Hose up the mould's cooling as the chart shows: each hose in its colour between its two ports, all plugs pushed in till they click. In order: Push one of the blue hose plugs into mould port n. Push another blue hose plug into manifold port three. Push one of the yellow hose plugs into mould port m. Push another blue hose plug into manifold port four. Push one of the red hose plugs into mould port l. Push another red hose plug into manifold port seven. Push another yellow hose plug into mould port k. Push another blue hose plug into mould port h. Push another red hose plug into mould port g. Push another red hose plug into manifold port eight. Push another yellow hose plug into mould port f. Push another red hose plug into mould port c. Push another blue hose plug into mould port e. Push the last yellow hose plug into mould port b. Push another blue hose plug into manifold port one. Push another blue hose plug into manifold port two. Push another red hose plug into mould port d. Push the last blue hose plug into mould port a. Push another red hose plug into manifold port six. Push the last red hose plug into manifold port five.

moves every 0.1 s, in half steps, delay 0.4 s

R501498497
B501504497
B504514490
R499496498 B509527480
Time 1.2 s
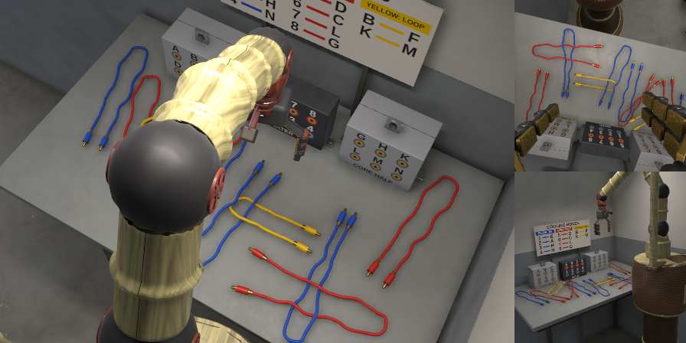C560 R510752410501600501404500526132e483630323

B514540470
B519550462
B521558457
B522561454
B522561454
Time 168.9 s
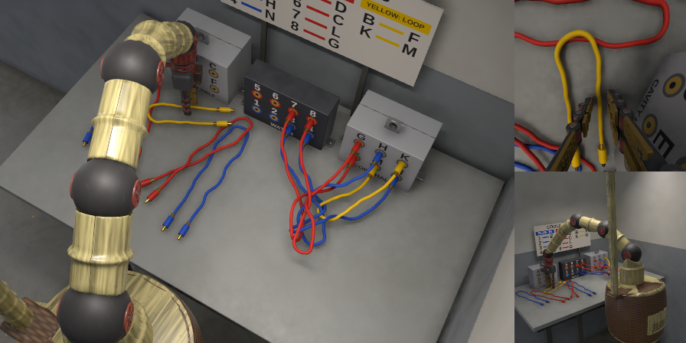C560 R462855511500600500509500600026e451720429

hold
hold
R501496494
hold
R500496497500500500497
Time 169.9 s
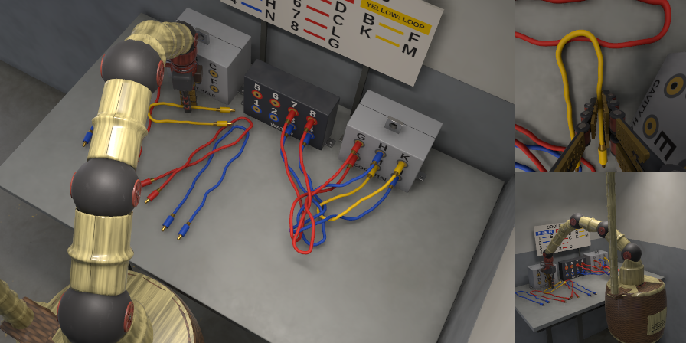C560 R462856511500600500509500600007e450720429

R464482467500496500500
R450490458500494500500
R447498458498494501500
R456500463498496501500
R469502473
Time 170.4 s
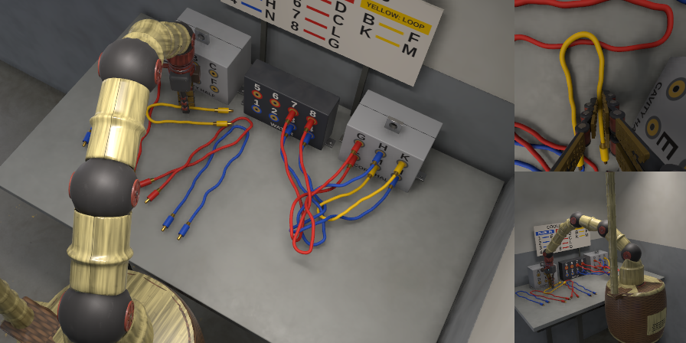C560 R460854509500600500508500600007e450718428

R480498480500498500500
R491496489
hold
R500496497
hold
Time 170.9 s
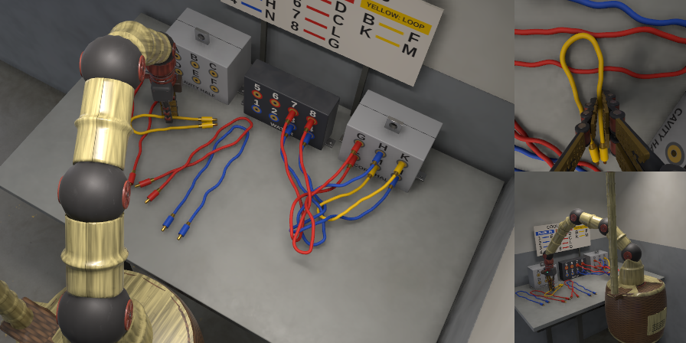C560 R449855500500600500504500600007e444712424

hold
R500496497501500502522
hold
R510496497
R523496497
R539498498500498500500
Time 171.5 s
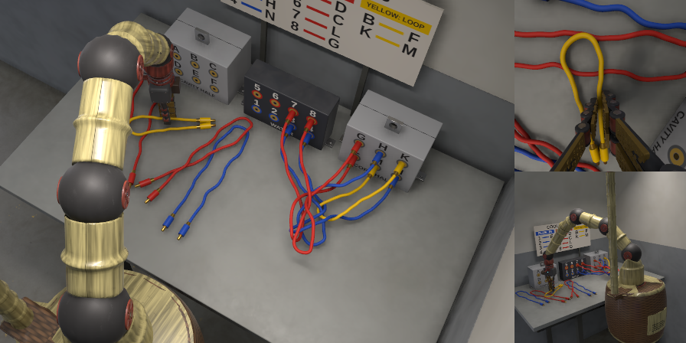C560 R448855500500600500503500600007e443712424

R547498499
R552498498
R552498498
R552498498
R552498498502498499500
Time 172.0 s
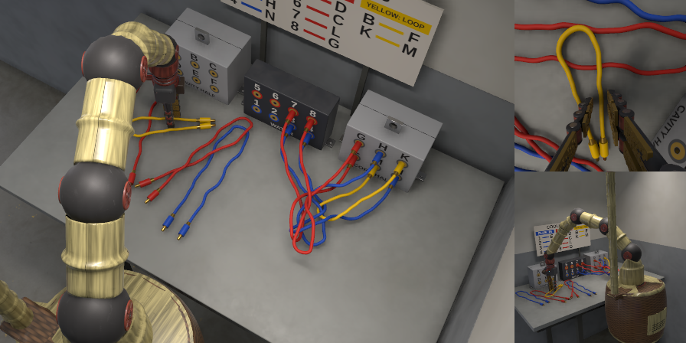C560 R452855500499600500503500600029e445712424

R544498498
R534498499500498500500
R519498498
hold
R502498496
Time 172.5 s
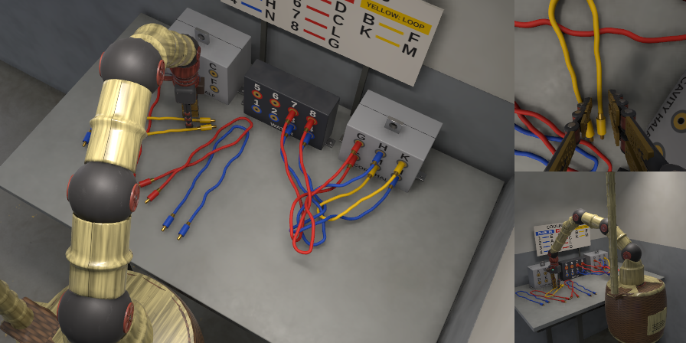C560 R465855500499600500502500600029e453713424

hold
hold
R516502501
R527504502500502500471
R526506500
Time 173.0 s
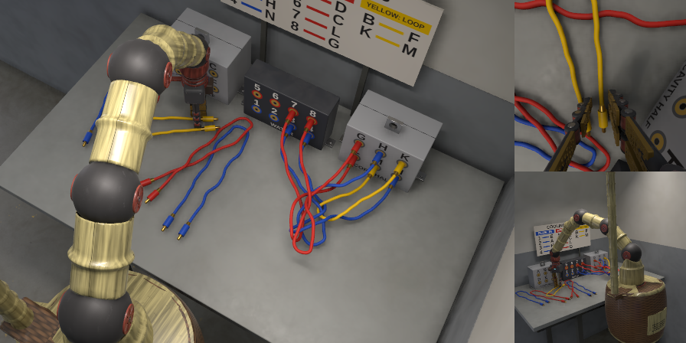C560 R469855500499600500501500600029e455714424

hold
R504504495499500498500
hold
hold
hold
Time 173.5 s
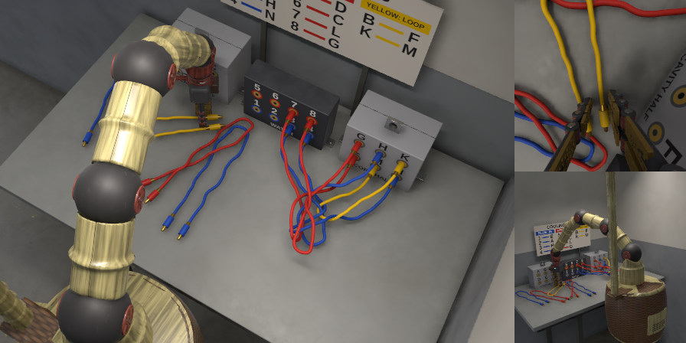C560 R473855501499600501502499600029e457715424

hold
Re504510518
R498502494
hold
hold
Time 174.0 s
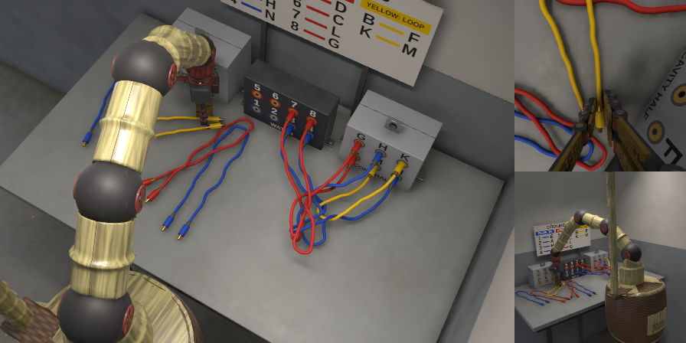C560 R474856501500600501502499600012e457715424

R499502496498500501521
R499500496
R499486496
R499470496
R499444498
R499426498
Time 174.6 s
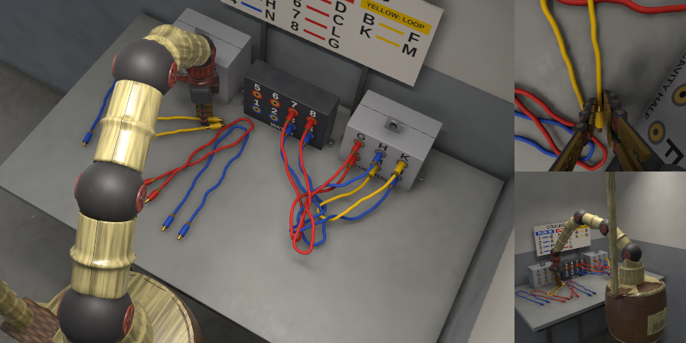C560 R474856501500600500502500600012e457715425

R499428498
R500440497
R500458497498500501500
R502470499
R502484499
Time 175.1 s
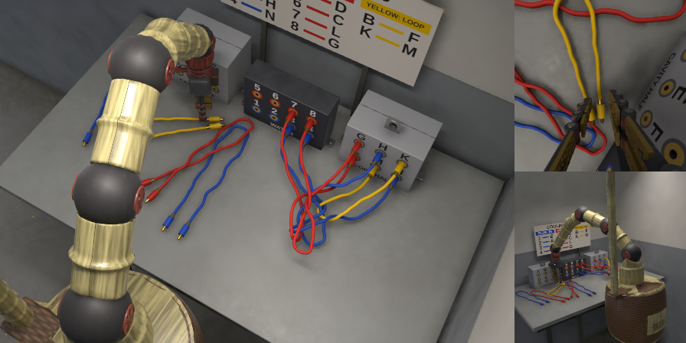C560 R473845500500600500502500600033e456709422

hold
hold
hold
R496510498501498502497
R493524498503496500500
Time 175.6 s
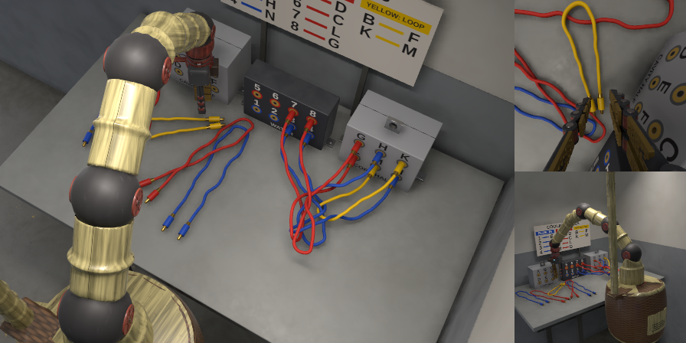C560 R473838501499600499502501600033e456704419

R490538497502496499500
R490542500502494499500
R490544500
R493544501500496500500
R496538498
R498530497
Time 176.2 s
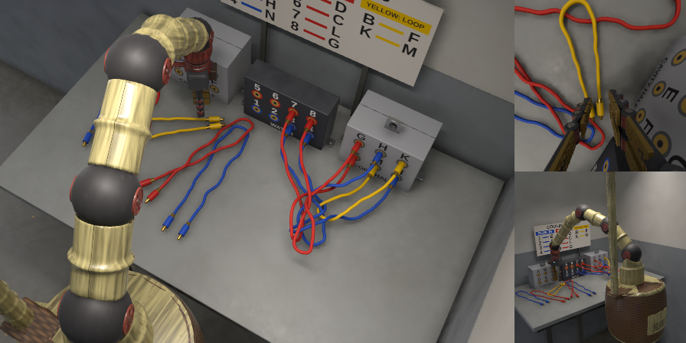C560 R472843501500600500499500600030e456707420

R500518497
R499512496
R500504490
R501498482
R501496479
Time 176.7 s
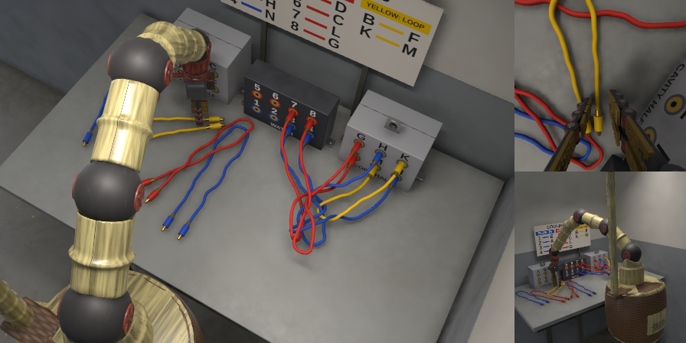C560 R470854501500600499497501600030e455713424

R502496483
hold
R502496499
R499496508
R499496516
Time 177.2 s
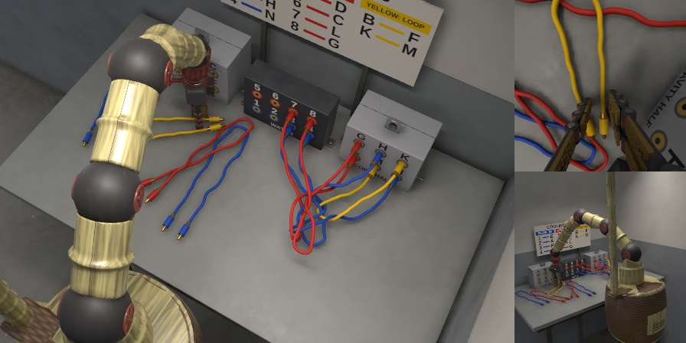C560 R470855499500600500497500600030e455713424

R500496513
hold
hold
hold
R503488498503498500496
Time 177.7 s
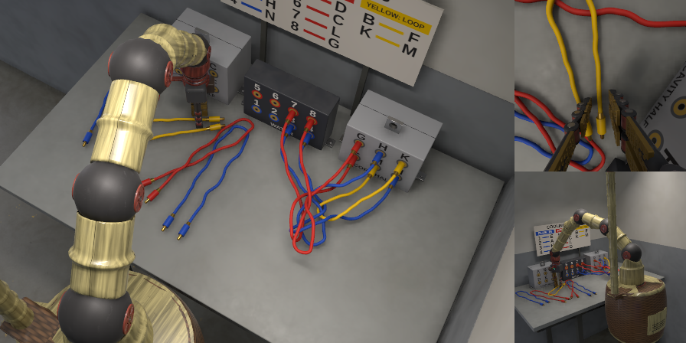C560 R470855501500600500497500600030e455714424

R507480499503496500500
R518476501501496502500
R527482499500496500500
R530496499
R527506499
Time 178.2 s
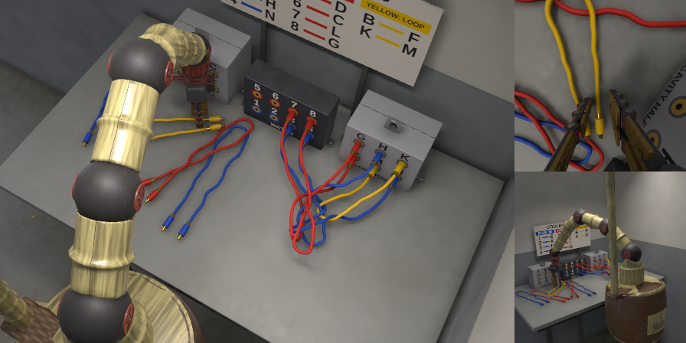C560 R471854501500600501496499600030e455714424

R517514499
R509514498500500500500
R502510496
R502506496500500500474
hold
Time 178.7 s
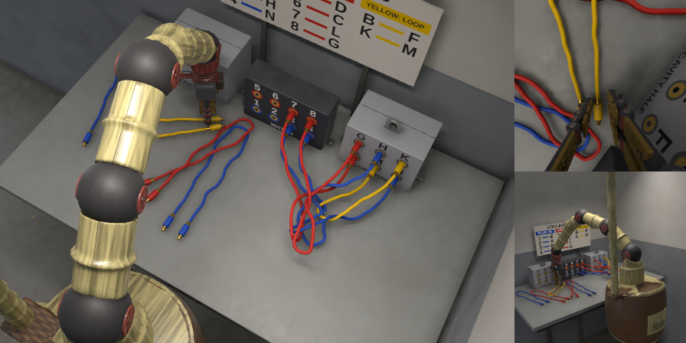C560 R477853501499600501494499600026e458714424

R501502494
hold
hold
hold
hold
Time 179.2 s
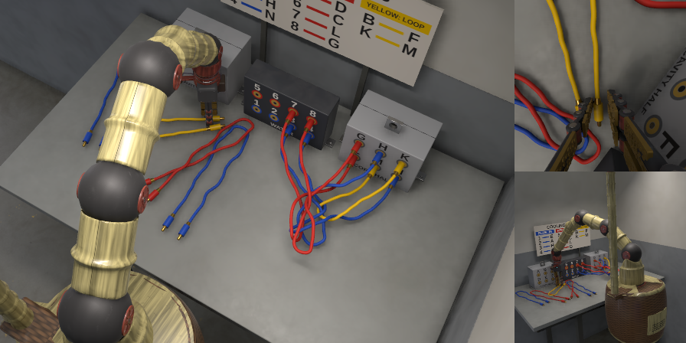C560 R477855502500600501494499600026e459716425

hold
hold
R499478493
R499454493497498500500
R496422495500484500500
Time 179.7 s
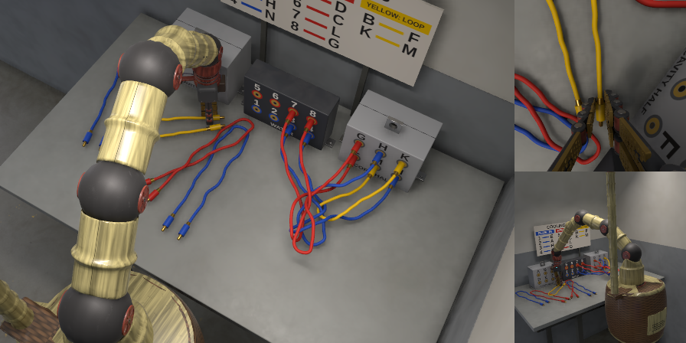C560 R477856502500600501494499600015e459716425

R489408493500466500500
R481422489500446500500
R477450487498432501500
R476478486498424501500
R476490488498422501500
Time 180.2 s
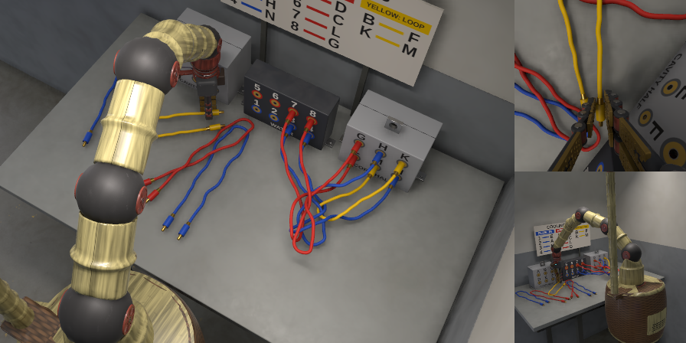C560 R477846501500600500487500599015e458711422

R477502487498422501500
R481510492501428502500
R494528505501448502500
R505540516501472502500
R514536525498490501500
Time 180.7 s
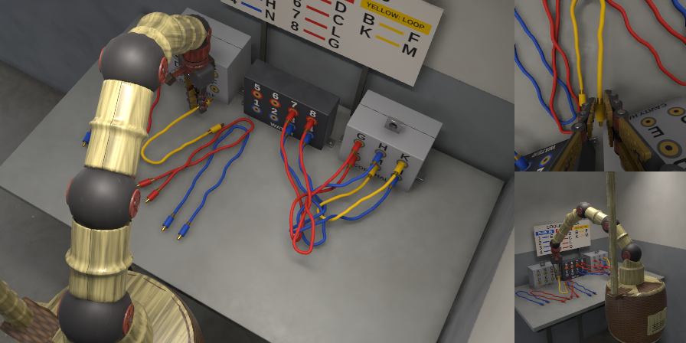C560 R471838498500600499432500574015e455703417

R514518525
R510500513
R503494500
hold
hold
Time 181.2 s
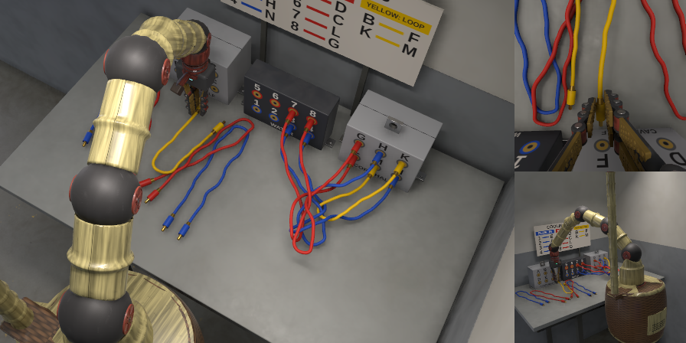C560 R470845501499600499413500549015e455709421

hold
R502498499
hold
R502496499
hold
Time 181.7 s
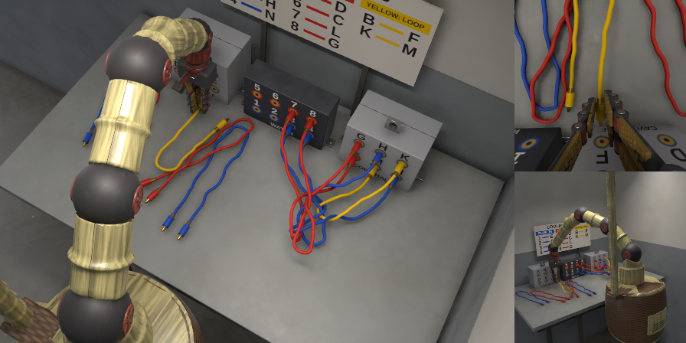C560 R471845503499600499413500549015e455710422

hold
R500496497
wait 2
R509494511502498499500
R514492525
R517492528
R513494520
R510496513
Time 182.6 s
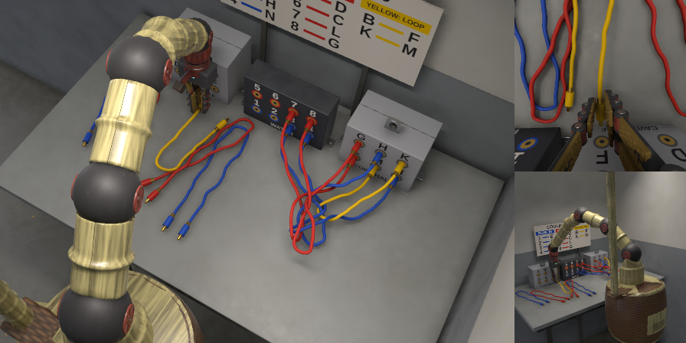C560 R471846503499600499413500549015e455711423

R506496508
R505496506
R505494506
R504496505
R502496503
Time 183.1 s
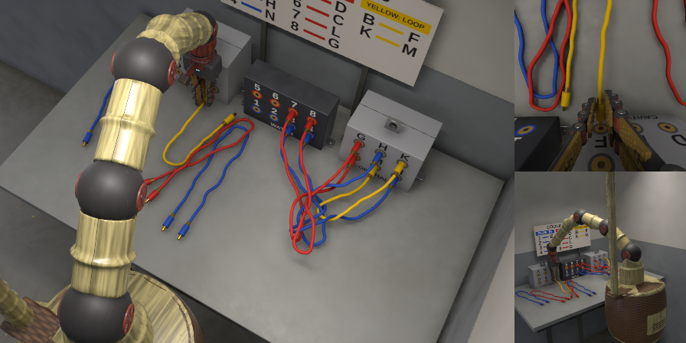C560 R475845509500600499412500548015e457714425

R502496503
hold
hold
hold
hold
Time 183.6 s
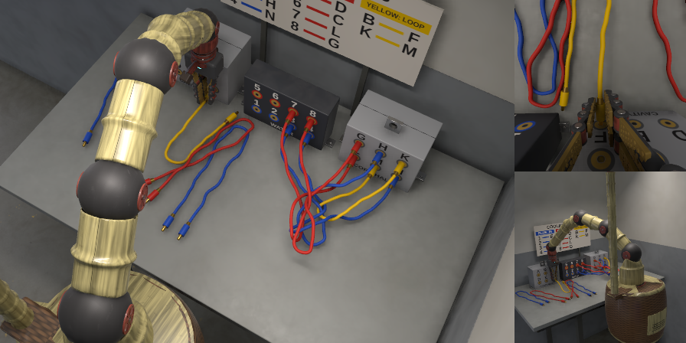C560 R476845511500600499412500548015e457716426

hold
R505494506
R508494514
R514492522
R515490526
R514488525
R511490517
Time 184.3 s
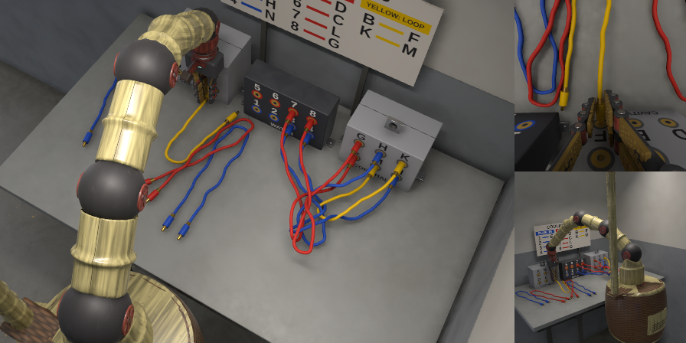C560 R476845511500600499412500548015e457716426

R504492505
R500496497
R499496496
hold
R499494496
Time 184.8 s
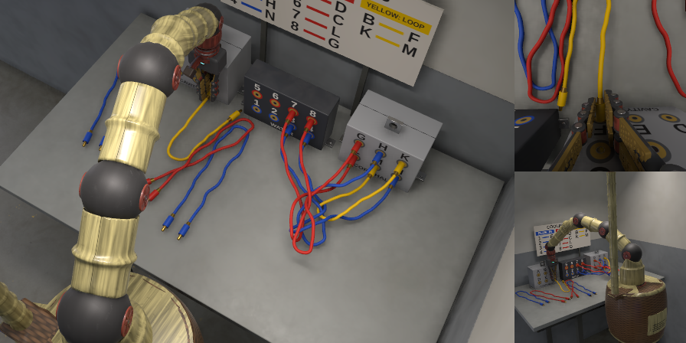C560 R477845513499600497412500548015e459720428

hold
hold
hold
R499494496500500500511
hold
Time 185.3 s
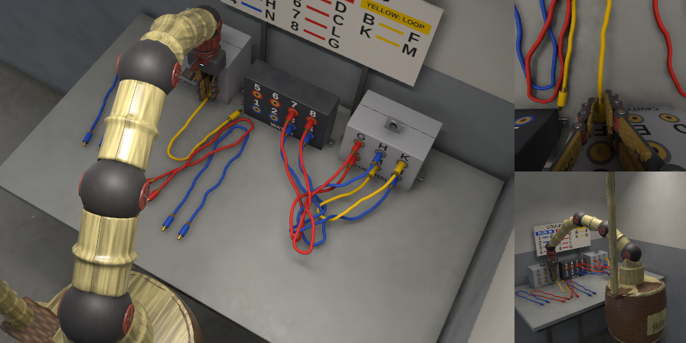C560 R477845513500600499412500548015e458718427

hold
hold
hold
R502498499
hold
hold
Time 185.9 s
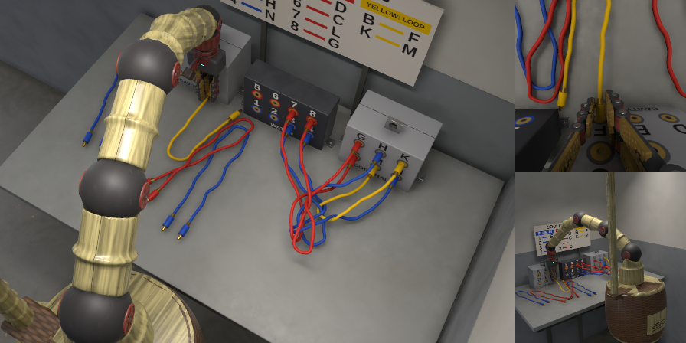C560 R477845513500600499412500548018e458717427

hold
hold
hold
R499496496
hold
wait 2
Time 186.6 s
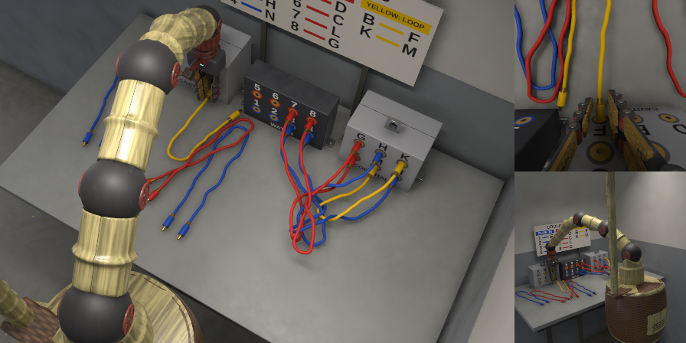C560 R477845513500600499412500548026e458718427

R502474496503500500500
R499448493
R496414485
R487400470500494500500
R478406449500468500500
R469430428498440501500
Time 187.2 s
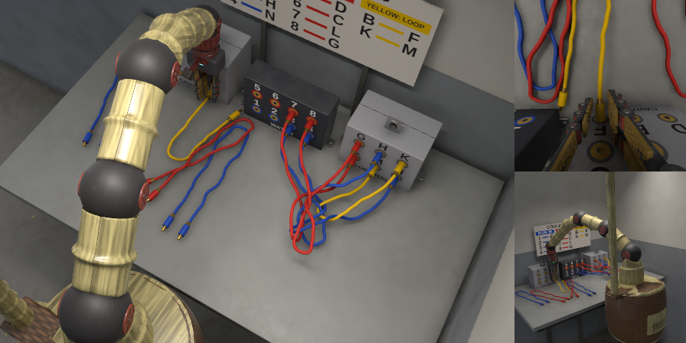C560 R477843513500600500412500548026e458717426

R466462417498418501500
R467482419500410500500
R467496419499406498500
R468500421499406498500
R468500421497406500500
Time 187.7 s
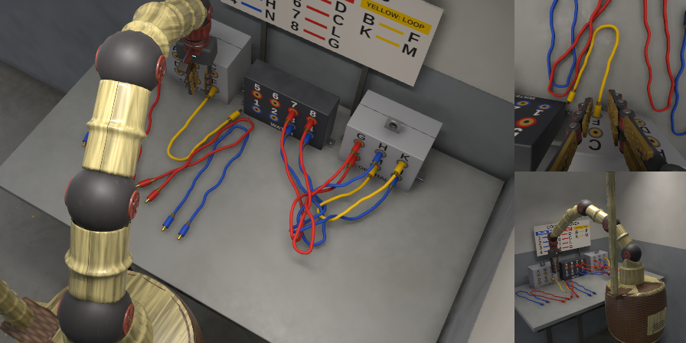C560 R471823502500600501403499523026e454699415

R468502421498406501500
R470500422498406501500
R468502421498406501500
R470502422500406500500
R468504423500406500500
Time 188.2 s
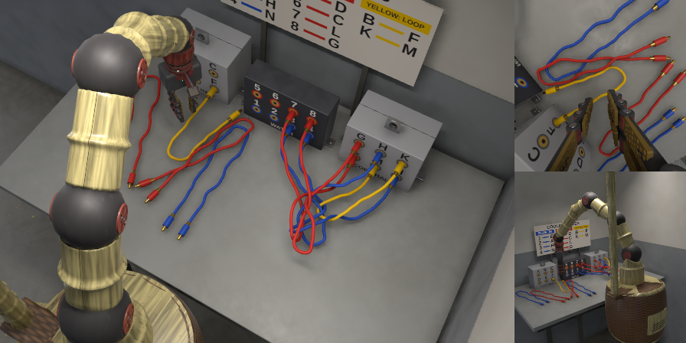C560 R463823482501600501417501444026e449687403

R468502423500406500500
R470502422498406501500
R470506422498406501500
R470516422498406501500
R470534422500408500500
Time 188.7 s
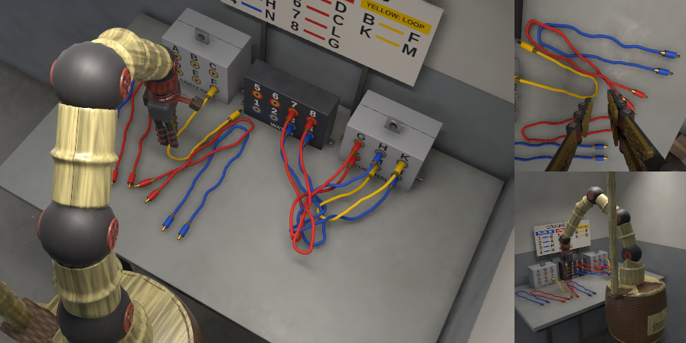C560 R455824463501600501485501401026e445680392

R472550428500414500500
R479564448498440501500
R489566473498468501500
R497556490500488500500
R501538494
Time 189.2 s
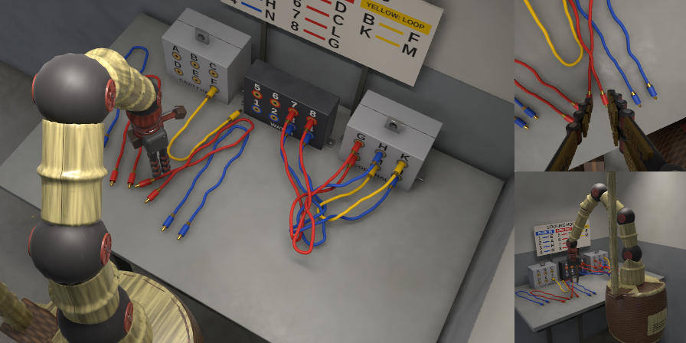C560 R447830444500600501561501421026e442675383

R502516496
hold
R500496497
hold
hold
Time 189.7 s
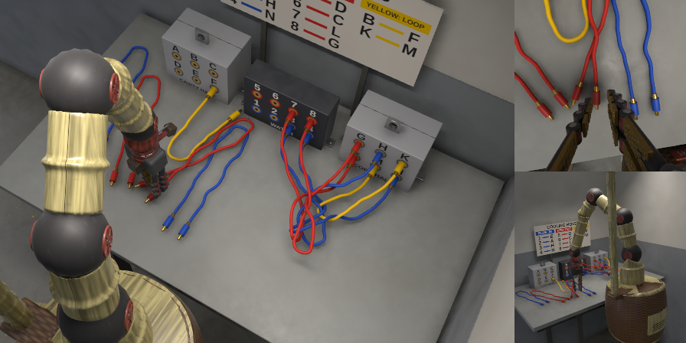C560 R445844440500600500577500437026e441682390

hold
hold
R502496499
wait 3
R499510506
R499522511498502501500
R497536512
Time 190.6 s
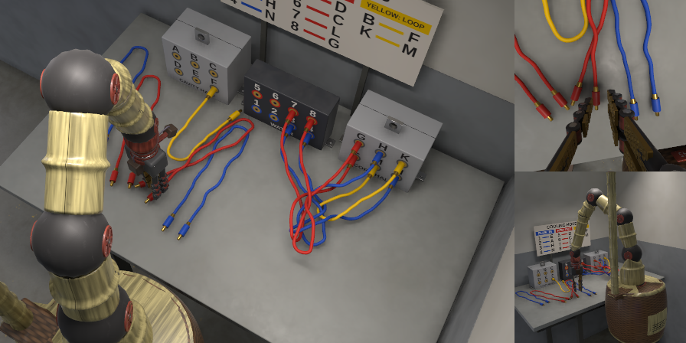C560 R445844439500600501577500436026e441682391

R497538510
R498536504
R499528498
R502520496
R502512499
hold
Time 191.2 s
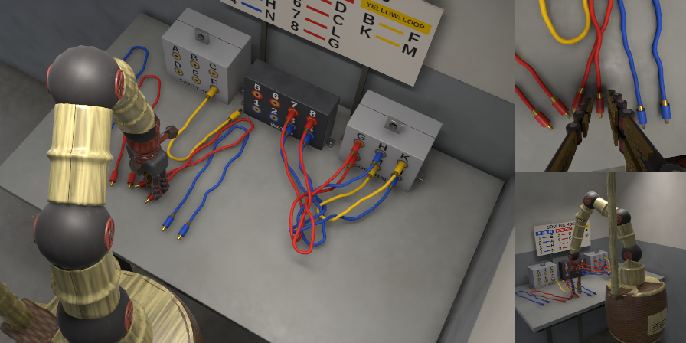C560 R444851442500600499576500436026e441688397

hold
R500502497501502502490
R500502497501502502490
R500502497500500500490
hold
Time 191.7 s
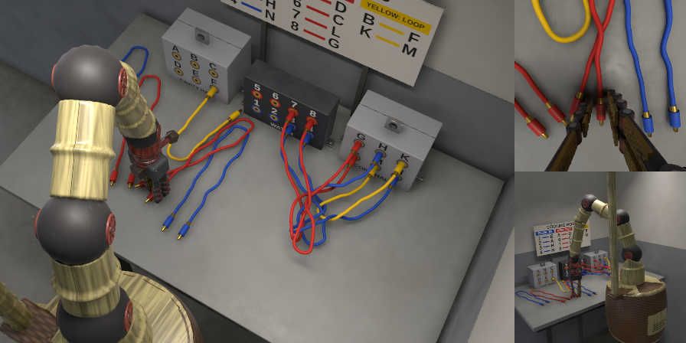C560 R444856443500600500576500436026e442691400

R499502498500500500477
hold
hold
hold
hold
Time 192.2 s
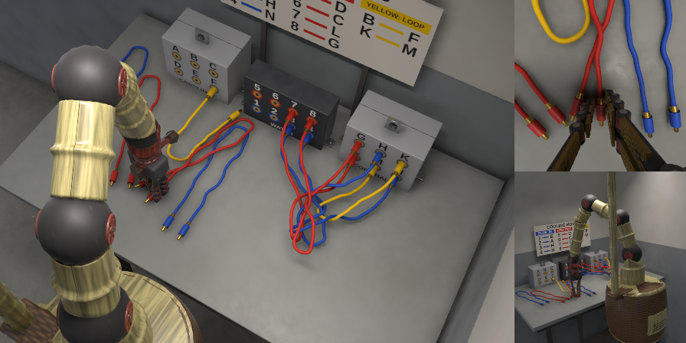C560 R444856443500600500576500435016e441691400

hold
hold
hold
hold
hold
